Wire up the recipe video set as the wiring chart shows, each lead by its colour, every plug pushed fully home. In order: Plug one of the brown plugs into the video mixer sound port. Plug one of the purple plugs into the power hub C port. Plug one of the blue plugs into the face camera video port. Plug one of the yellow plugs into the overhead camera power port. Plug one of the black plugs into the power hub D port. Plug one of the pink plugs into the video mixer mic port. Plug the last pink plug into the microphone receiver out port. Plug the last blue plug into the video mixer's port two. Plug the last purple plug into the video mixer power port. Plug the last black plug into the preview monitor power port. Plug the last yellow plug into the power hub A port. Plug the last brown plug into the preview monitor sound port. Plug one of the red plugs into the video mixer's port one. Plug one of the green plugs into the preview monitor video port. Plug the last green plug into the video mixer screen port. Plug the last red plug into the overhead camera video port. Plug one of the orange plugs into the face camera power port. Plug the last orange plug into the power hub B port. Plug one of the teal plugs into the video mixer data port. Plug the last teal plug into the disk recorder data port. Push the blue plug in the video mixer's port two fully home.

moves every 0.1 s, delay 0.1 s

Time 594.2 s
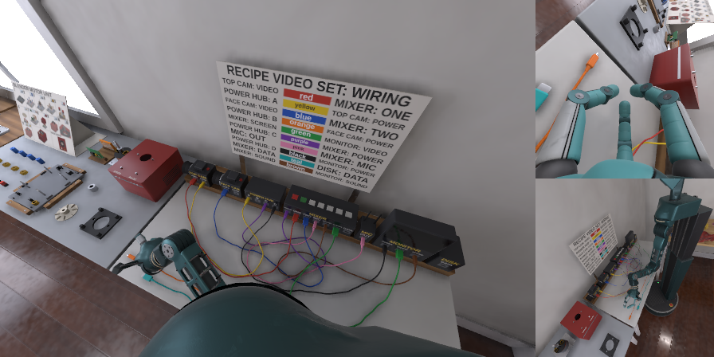C550 R398672317431551551530457585021t500481653i516509653m484509652e487653257 E482550

R496512477500484500500
R497511481500487500500
R497508487499491500500
R498505493499495500500
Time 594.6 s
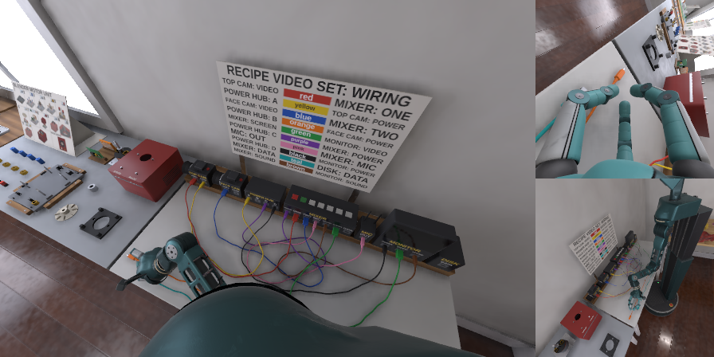C550 R396677307422552534511457590021t500481653i516509653m484509652e487654256 E482550

R499502497
R500501499500499500500
hold
hold
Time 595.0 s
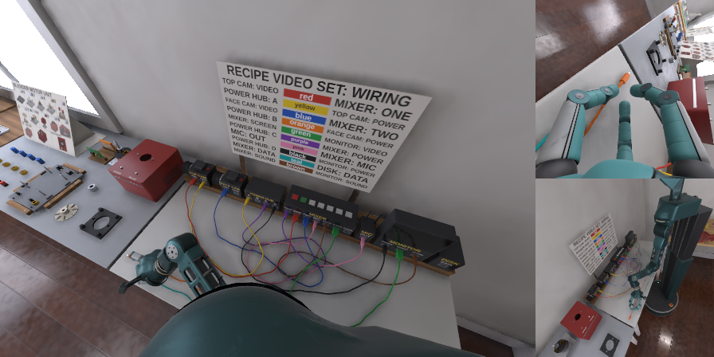C550 R396678306420552531508458590021t500481653i516509653m484509652e487654256 E482550

R500500500
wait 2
R489502504
R479505509
R473506511501501500500
R475507511
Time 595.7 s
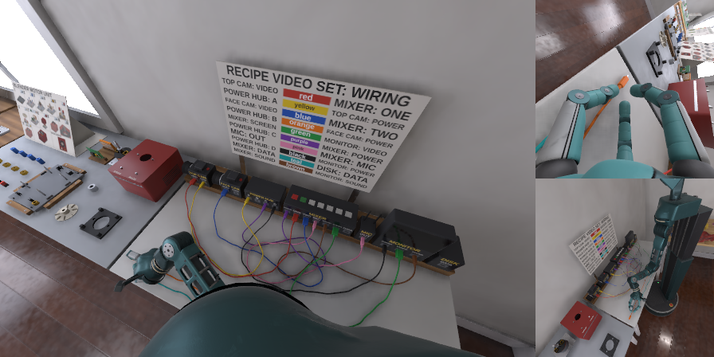C550 R391679308420552531508458590021t500481653i516509653m484509652e484653259 E482550

R482508507
R490509505
R495509502
R499507500
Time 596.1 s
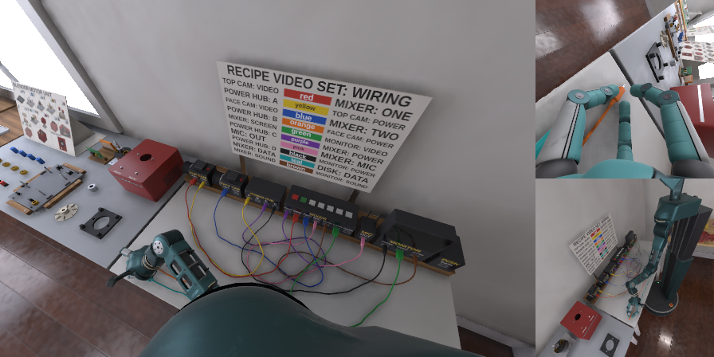C550 R383682311421551533509457590021t500481653i516509653m484509652e479651263 E482550

R500504500
R500503500
hold
hold
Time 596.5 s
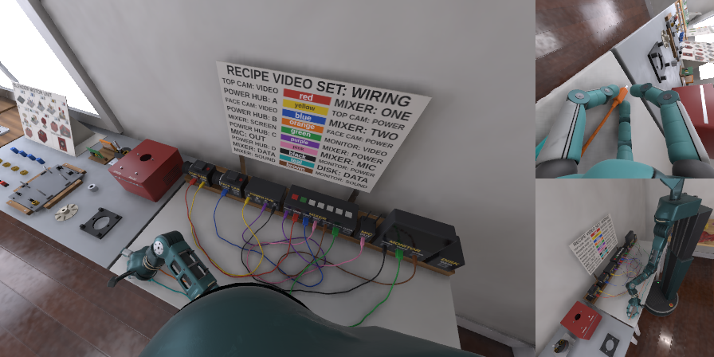C550 R382684312420551533509457590020t500482652i516509653m484509652e478651263 E482550

Rt500502500i497498500m502499500
Rt500505500i495497500m504498500
hold
Rt500505500i495497499m503498500
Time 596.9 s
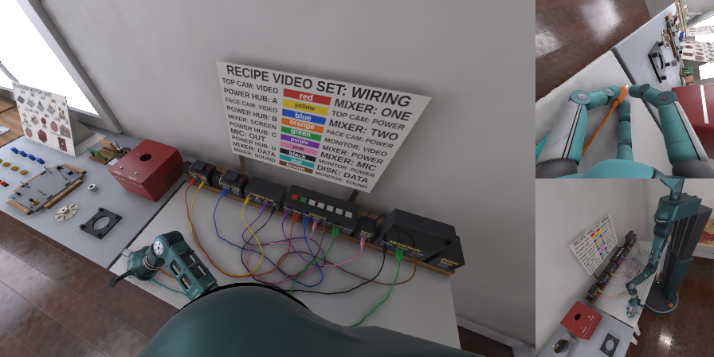C550 R383684312421551533509457590014t500485652i513507653m486508652e478650263 E482550

Rt500504498i494497497m505497498
Rt500512493i485491490m516491490
Rt500520487i477487482m525486481
Rt500521487i479488483m526485480
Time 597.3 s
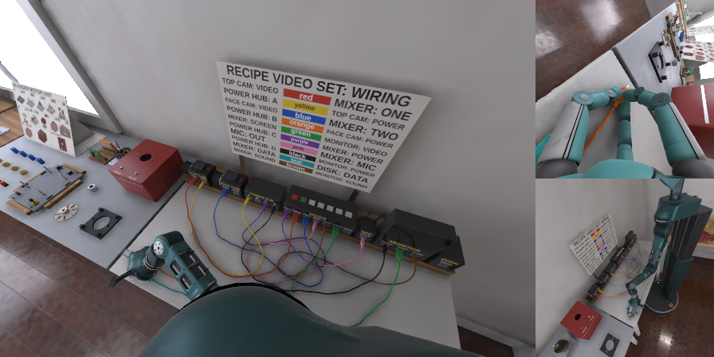C550 R383684311421551533509457590003t500487652i502501647m488507652e478651263 E482550

Ri485491487
Ri485491488
R500500500
R500496500
R500492500
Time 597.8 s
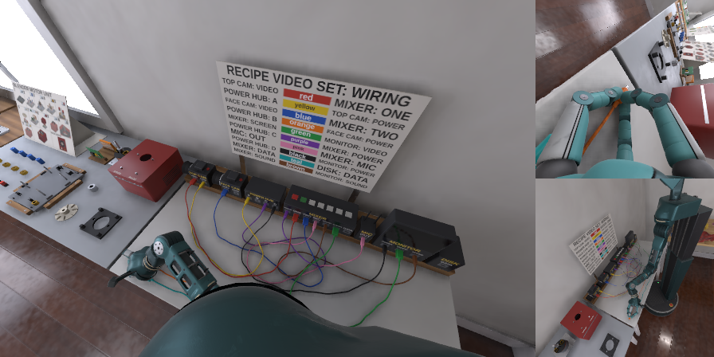C550 R383684311421551533509457590002t500487651i501501647m489507651e478650263 E482550

R501487500t500515491i492495494m519488487
R501484500t500514492i494496495m518489488
R501489500m518489488
Rm518488488
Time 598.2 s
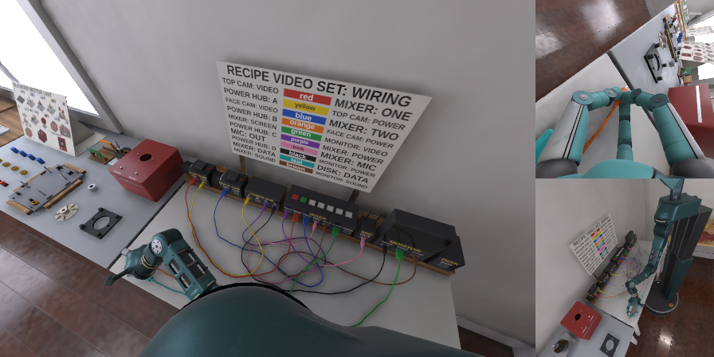C550 R383680311421551532509457590002t500487651i501501646m488507651e478650263 E482550

hold
Ri493496496m518488488
R500498501m518488488
R503492506500503500500m518488488
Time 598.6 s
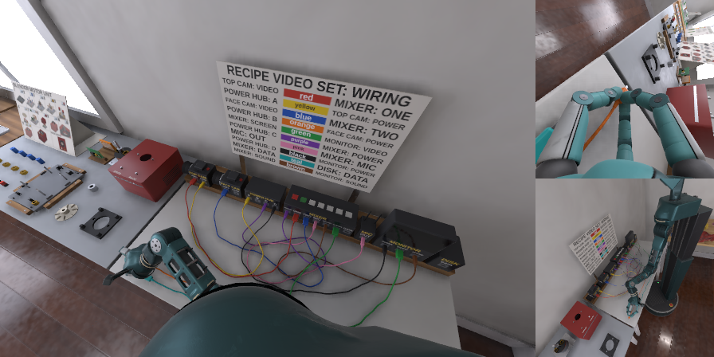C550 R383679311421551533509457590002t500487651i501501647m488507651e478650263 E482550

R507486512501507501500m518488488
R512481521501511501500m518488488
R517478528502514501500m518487488
R522481534502516501500i494497496m518487488
